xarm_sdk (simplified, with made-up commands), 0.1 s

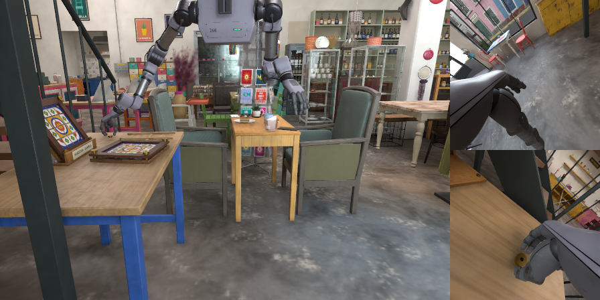R 68 -702 805, 0 0 -100, 18 -98 0, 36, tips 15 21 124, 23 73 125, 5 72 126, -11 40 66, -27 38 59. L 280 319 983, 0 0 -100, -86 -50 0, 96, tips 15 12 123, 26 -105 124, 5 -106 125, -16 -106 122, -40 -102 103. Base. Camera 1601 232 1162, -95 -15 -27, -16 99 -1
right.set_servo_cartesian([68.0, -701.9, 804.9, 179.9, 0.2, 10.2])
right.set_gripper_position(321)
right.move_thumb(15.1, 21.2, 124.2)
right.move_index(22.8, 72.6, 125.2)
right.move_middle(5.0, 72.2, 125.7)
right.move_ring(-11.3, 39.7, 65.7)
right.move_little(-27.1, 37.7, 59.2)
left.set_servo_cartesian([279.7, 319.4, 982.7, 180.0, -0.1, -59.8])
left.set_gripper_position(850)
left.move_thumb(15.0, 12.0, 123.1)
left.move_index(25.9, -105.5, 124.4)
left.move_middle(5.0, -106.2, 125.3)
left.move_ring(-16.1, -106.3, 121.7)
left.move_little(-39.7, -102.0, 103.2)
base.move(0.0, 0.0, 0.0)

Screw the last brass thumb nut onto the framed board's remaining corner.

right.set_servo_cartesian([68.8, -700.1, 797.0, 179.9, 0.2, 10.3])
right.set_gripper_position(251)
right.move_thumb(15.0, 24.9, 124.2)
right.move_index(22.8, 68.6, 125.1)
right.move_middle(5.0, 66.5, 125.1)
right.move_ring(-11.5, 39.6, 65.7)
right.move_little(-27.4, 38.1, 59.6)
left.set_servo_cartesian([279.9, 319.9, 982.9, 180.0, -0.1, -59.8])
left.move_index(25.9, -105.4, 124.4)
